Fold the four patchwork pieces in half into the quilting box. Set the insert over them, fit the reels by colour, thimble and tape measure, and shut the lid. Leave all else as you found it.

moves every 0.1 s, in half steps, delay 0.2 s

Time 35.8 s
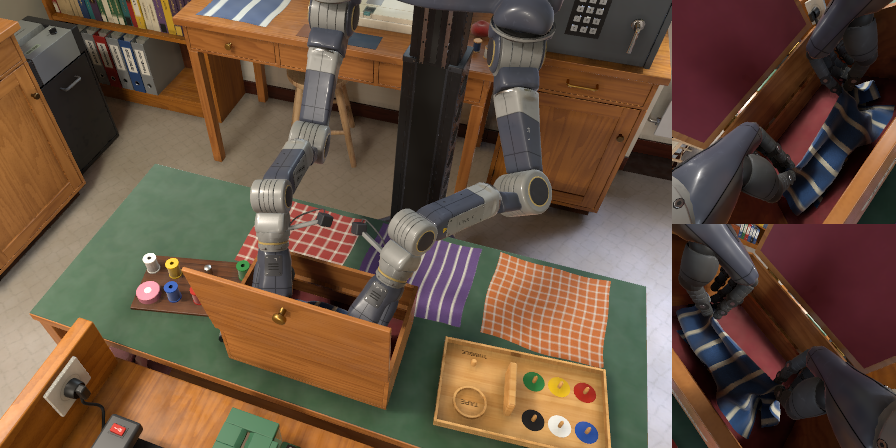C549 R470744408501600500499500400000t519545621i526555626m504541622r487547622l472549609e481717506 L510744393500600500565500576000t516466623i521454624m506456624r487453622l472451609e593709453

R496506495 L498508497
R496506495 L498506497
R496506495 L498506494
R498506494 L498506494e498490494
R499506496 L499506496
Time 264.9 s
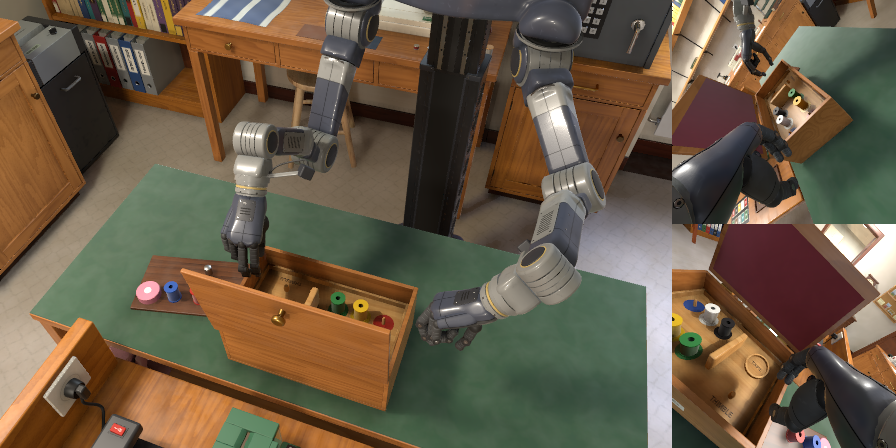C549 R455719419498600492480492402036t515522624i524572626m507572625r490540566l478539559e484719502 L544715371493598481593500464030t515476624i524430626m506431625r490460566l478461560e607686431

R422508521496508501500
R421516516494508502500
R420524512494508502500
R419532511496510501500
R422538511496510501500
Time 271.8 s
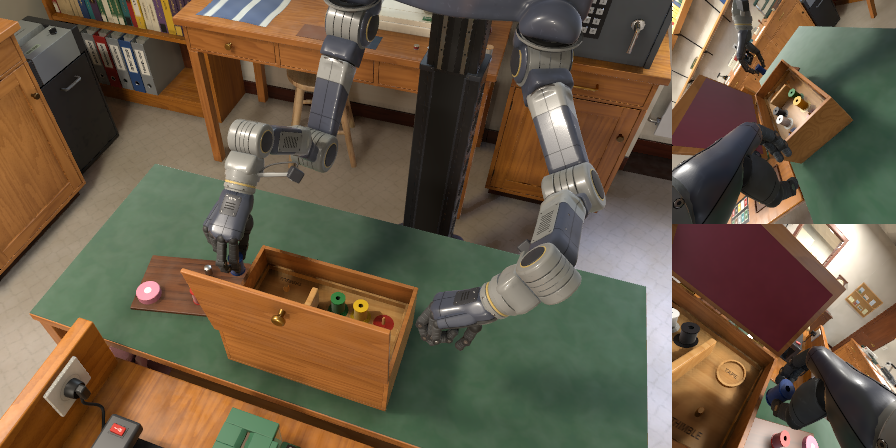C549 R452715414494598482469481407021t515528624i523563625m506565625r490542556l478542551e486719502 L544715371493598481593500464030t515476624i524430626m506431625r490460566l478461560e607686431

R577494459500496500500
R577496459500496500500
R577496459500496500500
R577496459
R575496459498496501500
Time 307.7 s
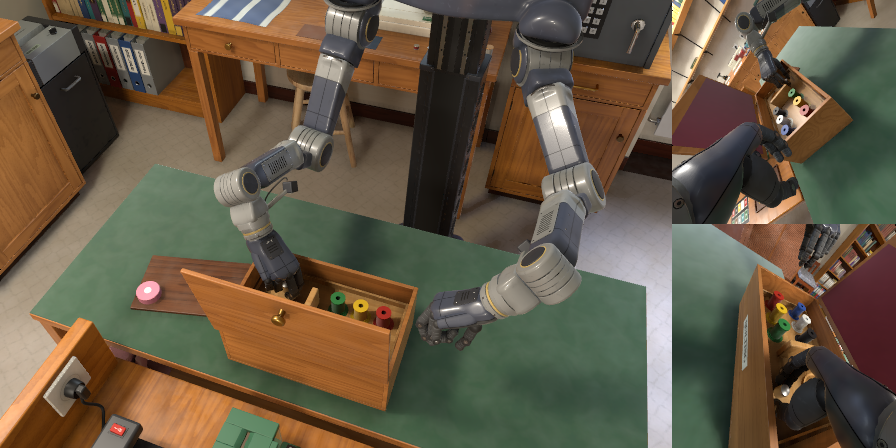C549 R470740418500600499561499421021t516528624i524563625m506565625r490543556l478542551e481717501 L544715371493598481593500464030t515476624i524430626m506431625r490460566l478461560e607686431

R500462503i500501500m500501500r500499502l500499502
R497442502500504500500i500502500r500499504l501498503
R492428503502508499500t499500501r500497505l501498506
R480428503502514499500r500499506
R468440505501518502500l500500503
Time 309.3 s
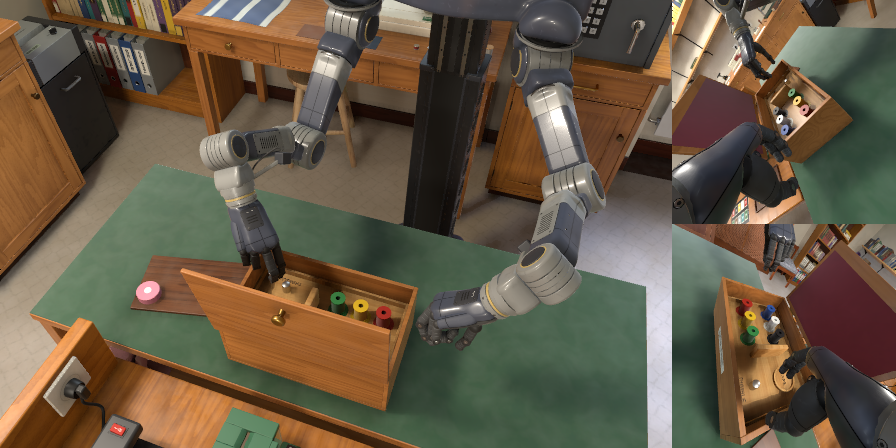C549 R461720419499600500543500410062t515509625i524585626m507585625r490541566l479540559e477711497 L544715371493598481593500464030t515476624i524430626m506431625r490460566l478461560e607686431

R408502519500534503500
R408502516498532504500
R416502516498532504500
R422504514501532504500
R425510511501530504500
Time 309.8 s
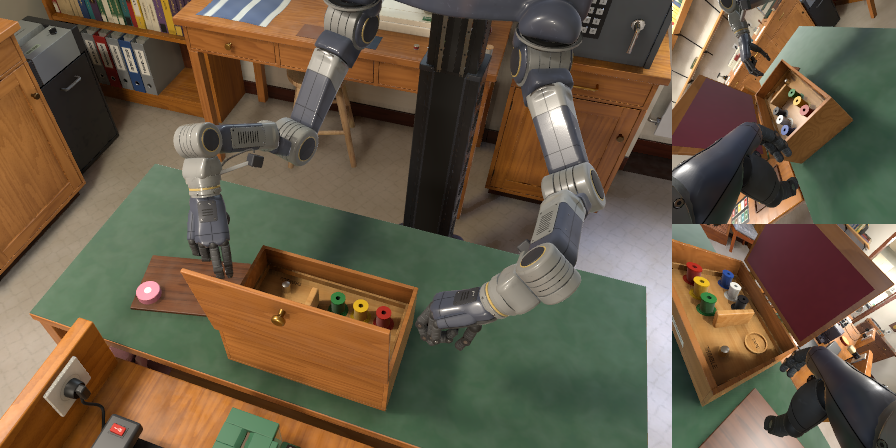C549 R435721424497600499510500401066t515506625i524587626m507587625r490541566l479540559e471711501 L543715371493598481593500464030t515476624i524430626m506431625r490460566l478461560e607686431

R425516511501530504500
R425522511501530504500
R426526510501532504500
R428530509500532503500
R429534507498530504500
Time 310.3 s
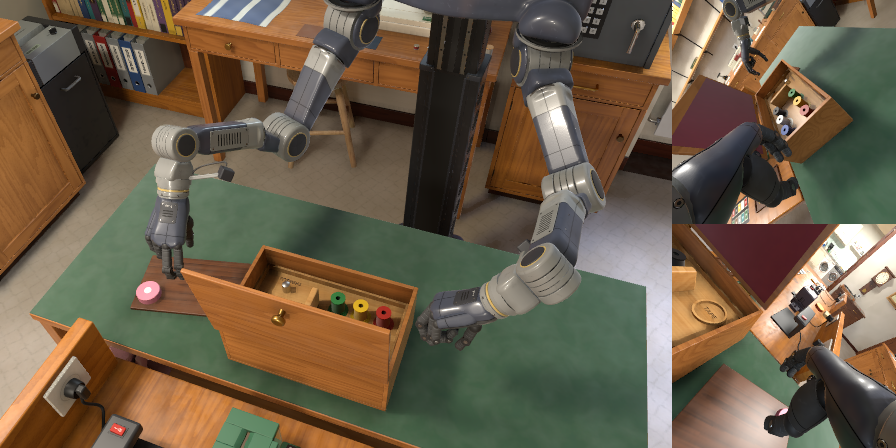C549 R416725426495600502484501401066t515506625i524587626m507587625r490541566l479540559e467708501 L543715371493598481593500464030t515476624i524430626m506431625r490460566l478461560e607686431

R437536507499530506500
R441538506501530504500
R448544503501528504500
R456550502501522504500
R470546501500516503500
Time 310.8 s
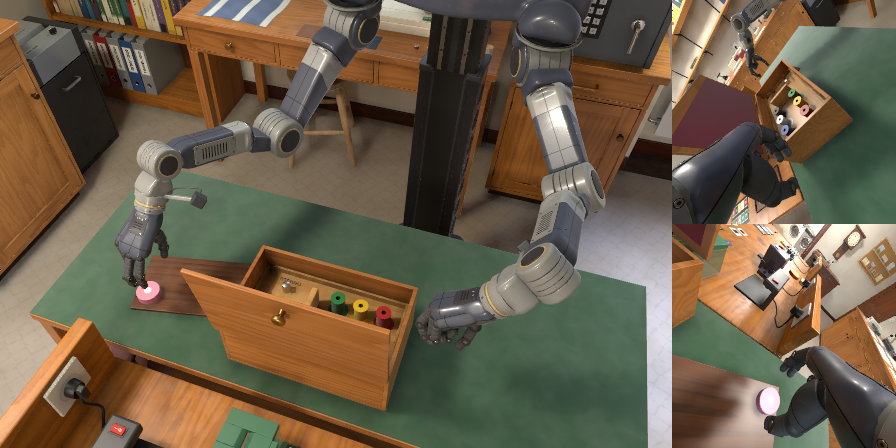C549 R398736427493600504457501410066t515506625i524587626m507587625r490541566l479540559e464706502 L543715371493598481593500464030t515476624i524430626m506431625r490460566l478461560e607686431

R481536502500510503500
R494520502
hold
hold
hold
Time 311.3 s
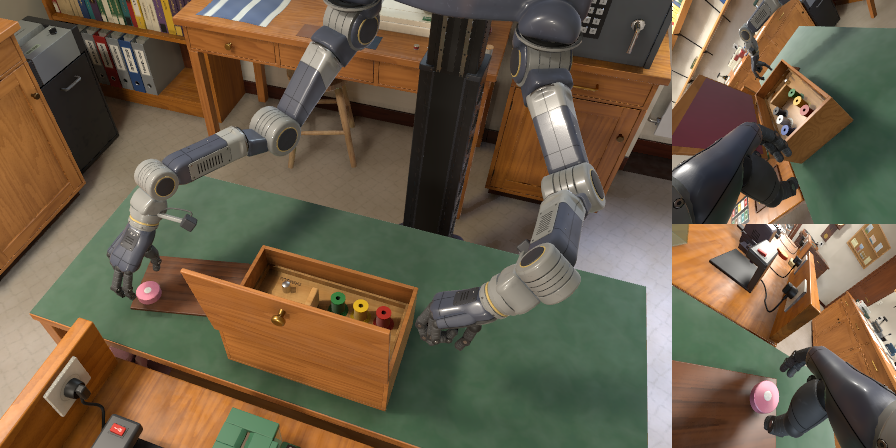C549 R391745427492600506447500415066t515506625i524587626m507587625r490541566l479540559e463704502 L543715371493598481593500464030t515476624i524430626m506431625r490460566l478461560e607686431

R501498502
hold
R501502502
R501508502
R502516503
R502520503500502500500
R502522503
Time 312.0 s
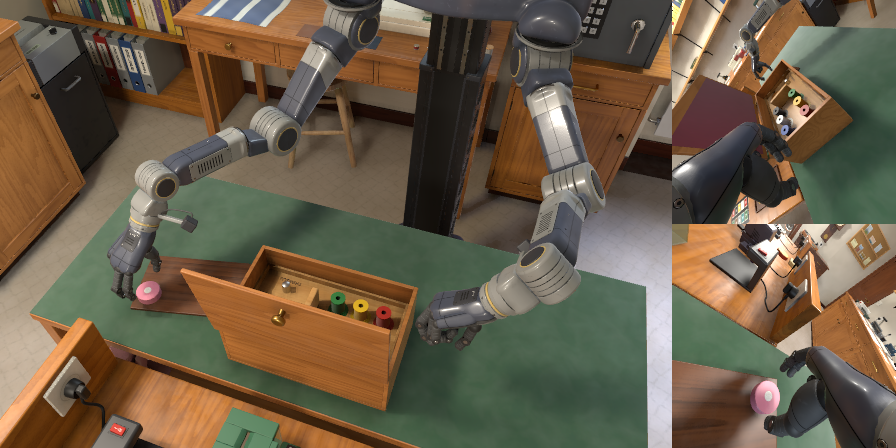C549 R391747427491599506447500415066t515506625i524587626m507587625r490541566l479540559e463704502 L543715371493598481593500464030t515476624i524430626m506431625r490460566l478461560e607686431

R502522503
R502522503
R502520503498500501500
R502516503
R502510503
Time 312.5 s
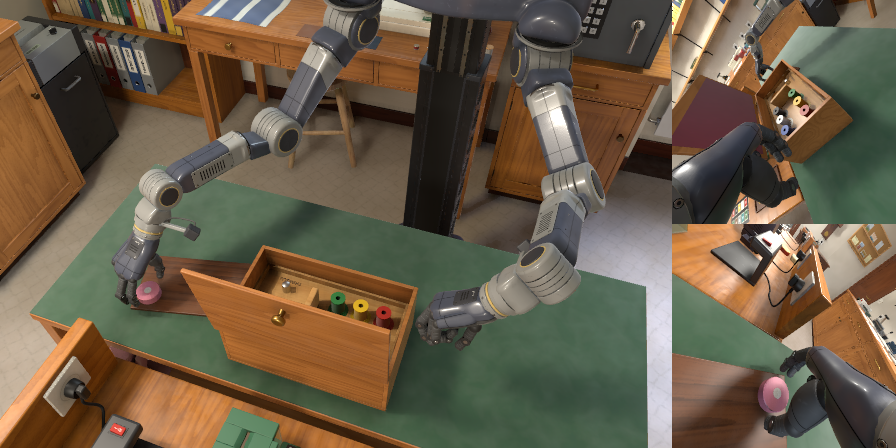C549 R391753427491599506447500415066t515506625i524587626m507587625r490541566l479540559e463706503 L543715371493598481593500464030t515476624i524430626m506431625r490460566l478461560e607686431

R502504503
hold
R501498502
hold
Rt500503500i500497500m500496500
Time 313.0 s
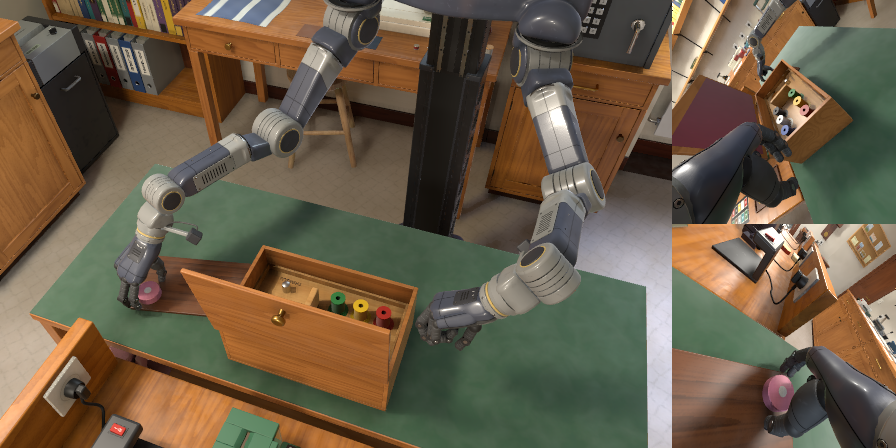C549 R392756428491599505447500415066t515506625i524587626m507587625r490541566l479540559e464706503 L543715371493598481593500464030t515476624i524430626m506431625r490460566l478461560e607686431

Rt500510500i500490500m500488500
Rt500510500i500490500m500488500
Rt500510500i500489500m500493500
Rt500499500i500495500
Rt500500499i500499499m500497499
Rt500506499i500497499m499495499r500500499l500500499
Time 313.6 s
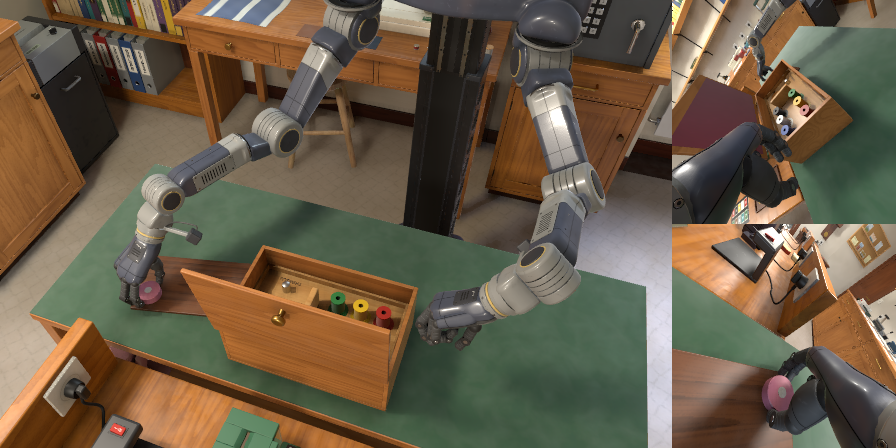C549 R392755428491599505447500415048t515514625i524577626m507577626r490541566l479540559e464706503 L543715371493598481593500464030t515476624i524430626m506431625r490460566l478461560e607686431

Rt501513498i499496499m499493498r500500497l500500497
Rt501515498i499495499l501500497
Rt501516498i499493499m500491498r500500497
Ri500492499r500500497l501501498
Rt500515498l500500498
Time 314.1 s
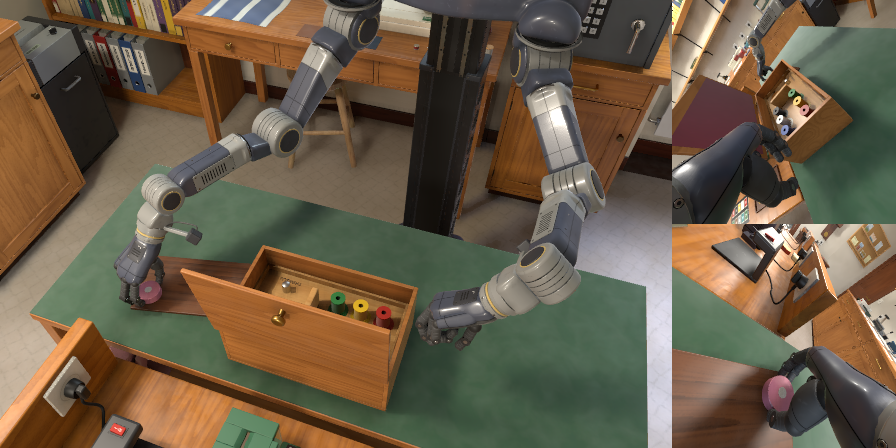C549 R392756428491599505447500415046t515514624i523575625m506575625r490541563l479540557e464706503 L543715371493598481593500464030t515476624i524430626m506431625r490460566l478461560e607686431

Rr500500497l500500498
Rr500500497l500500498
hold
Rr499501498l500501498
hold
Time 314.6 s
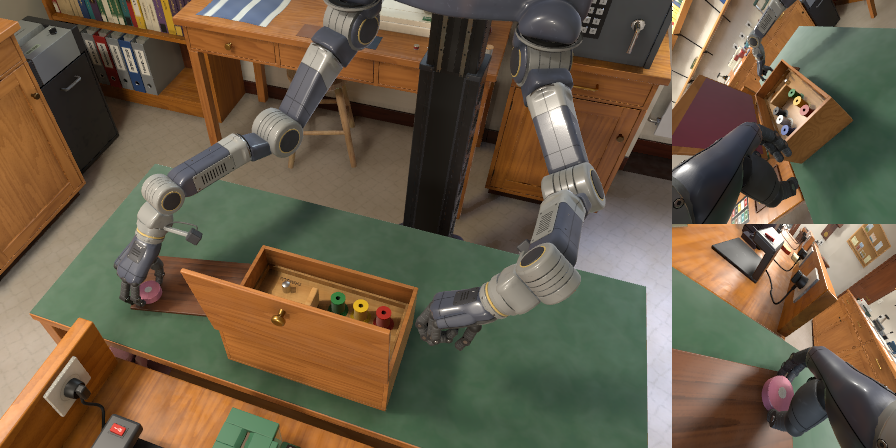C549 R392756428491599505447500415045t515514624i524574625m506575625r491540559l479540554e464706503 L543715371493598481593500464030t515476624i524430626m506431625r490460566l478461560e607686431

hold
Rr500501499l500501499
hold
R504498502
Ri499493499r500501499
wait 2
R502480503
R502462503
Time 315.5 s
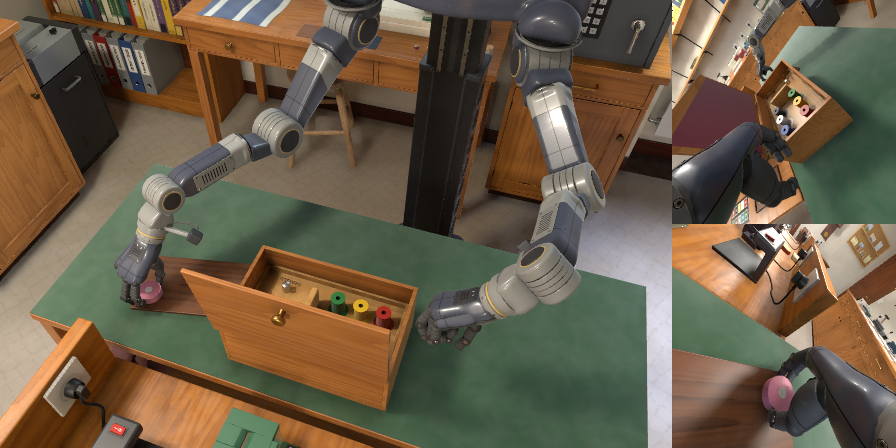C549 R392756427491599505447500415045t515514624i524574625m506575625r490542556l478542551e464706503 L543715371493598481593500464030t515476624i524430626m506431625r490460566l478461560e607686431

R501448502
R504440502500496500500
R514436499500486500500
R526440497500478500500
R539444495500476500500
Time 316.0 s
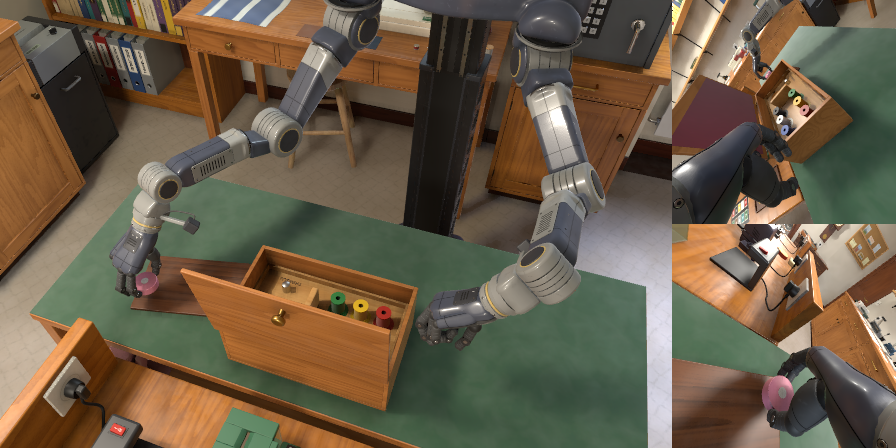C549 R392746428491599505448499415045t515514624i524574625m506575625r490543556l478542551e463705502 L543715371493598481593500464030t515476624i524430626m506431625r490460566l478461560e607686431

R552448492502476499500
R563450489502474499500
R568454487500474500500
R572460484500476500500
R572466481502476499500
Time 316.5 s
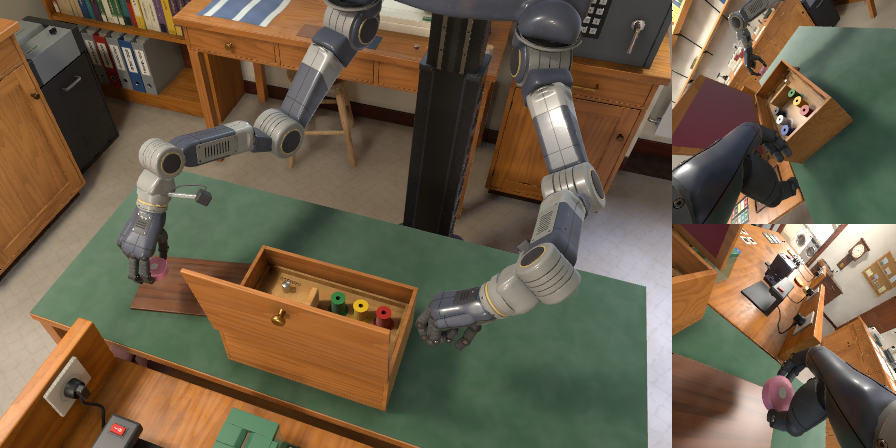C549 R403731425490599503468500405045t515514624i524574625m506575625r490543556l478542551e465706501 L543715371493598481593500464030t515476624i524430626m506431625r490460566l478461560e607686431

R566472481502476499500
R563476480500474500500
R563480480499474498500
R565484479500474500500
R565486476500474500500
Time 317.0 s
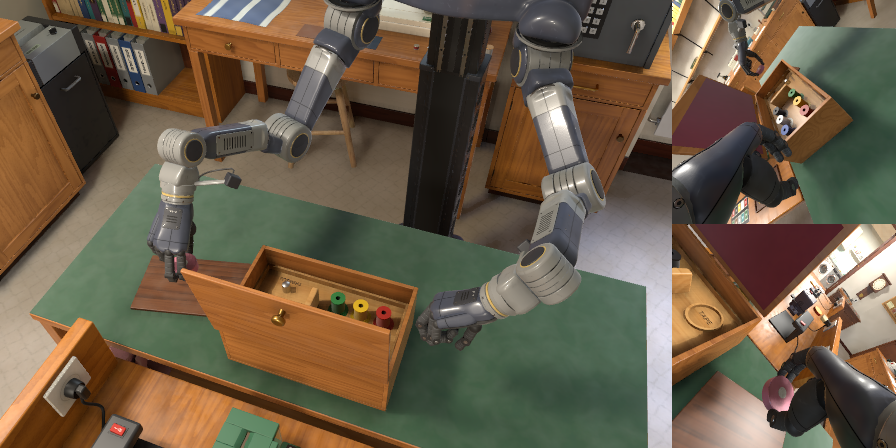C549 R422722420489599501491500400045t515514624i524574625m506575625r490543556l478542551e469707499 L543715371493598481593500464030t515476624i524430626m506431625r490460566l478461560e607686431

R567488475502472499500
R567488475502472499500
R567490475499474498500
R566494473499474498500
R564498472500476500500
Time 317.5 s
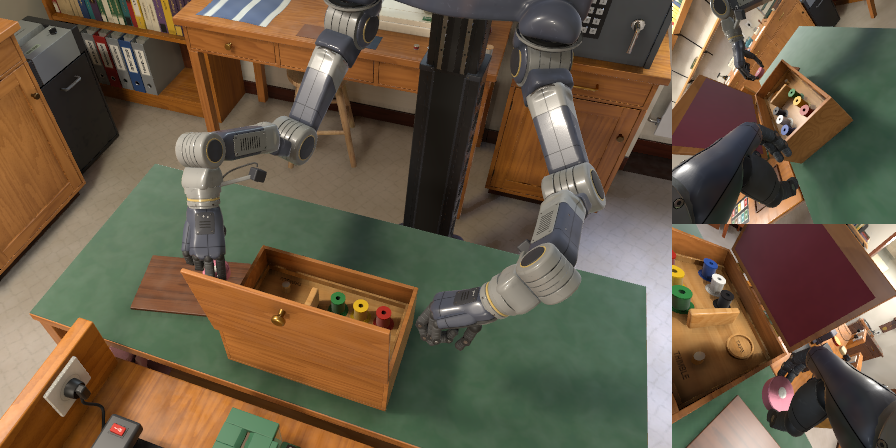C549 R440719413489599499516501401045t515514624i524574625m506575625r490543556l478542551e472706495 L544715371493598481593500464030t515476624i524430626m506431625r490460566l478461560e607686431

R567506465500480500500
R565516459499482498500
R554524462499484498500
R539532469500486500500
R521544481500490500500
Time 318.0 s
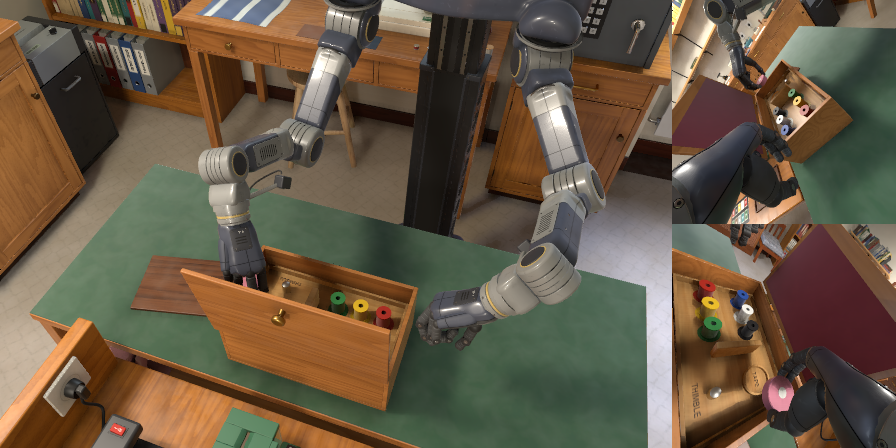C549 R458720403490599497537500407045t515514624i524574625m506575625r490543556l478542551e477704490 L544715371493598481593500464030t515476624i524430626m506431625r490460566l478461560e607686431

R507554492
R502554499497500500500
R501542502
R500522503
hold
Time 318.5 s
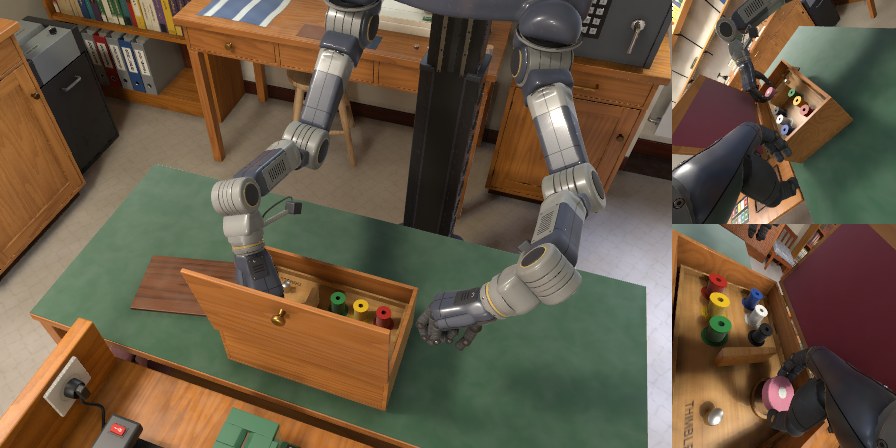C549 R463734398491599496543500410045t515514624i524574625m506575625r490543556l478542551e480706491 L544715371493598481593500464030t515476624i524430626m506431625r490460566l478461560e607686431

R500500503
hold
hold
hold
hold
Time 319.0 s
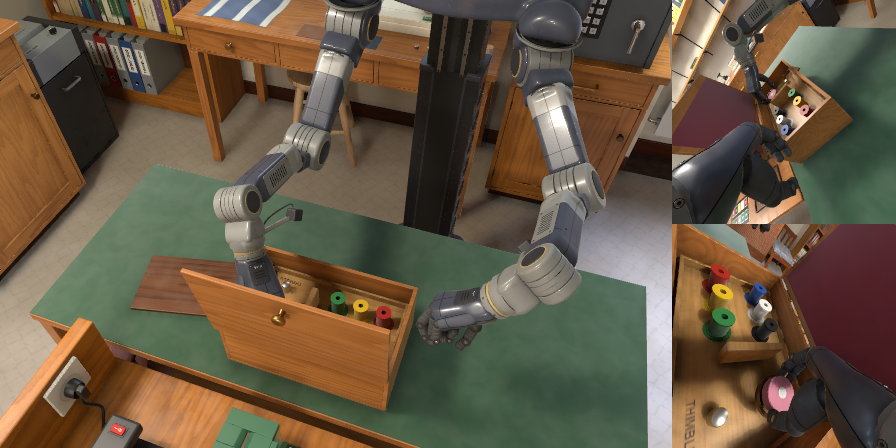C549 R463736398491599495543500410045t515514624i524574625m506575625r490543556l478542551e481707491 L544715371493598481593500464030t515476624i524430626m506431625r490460566l478461560e607686431

R500496503
hold
R500498503
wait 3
R500500503
R500502503
R500502500
R500502500
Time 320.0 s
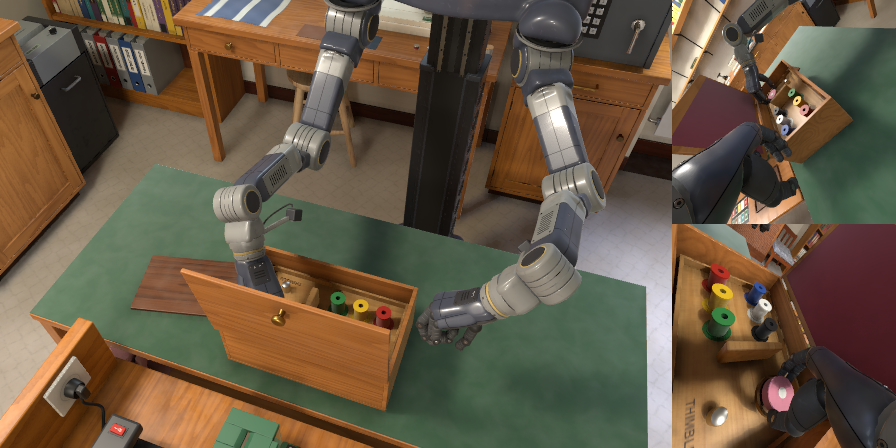C549 R463736398491599495543500410045t515514624i524574625m506575625r490543556l478542551e480707491 L544715371493598481593500464030t515476624i524430626m506431625r490460566l478461560e607686431

R501502502
R501502504
R500502503
R500504503
R500504503
